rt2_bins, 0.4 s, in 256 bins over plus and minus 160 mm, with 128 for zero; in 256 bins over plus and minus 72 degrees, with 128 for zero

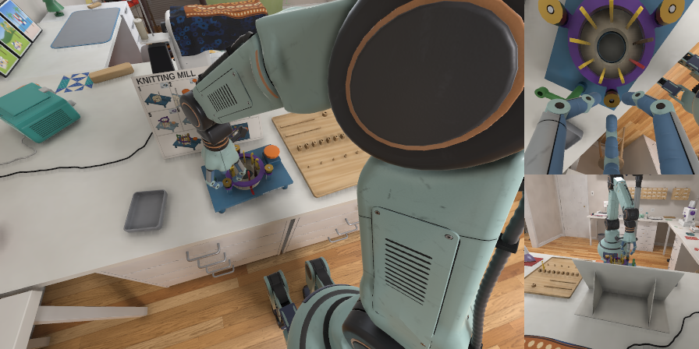R 389 195 144, 0 0 -100, -100 -10 0, 35, tips 0 -26 147, 22 13 147, -22 13 147. Camera 50 189 642, 53 -16 -83, -30 -96 0

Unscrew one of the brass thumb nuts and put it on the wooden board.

0 128 128 115 128 128 128 190 128 128 128 128 128 128 128 128 128
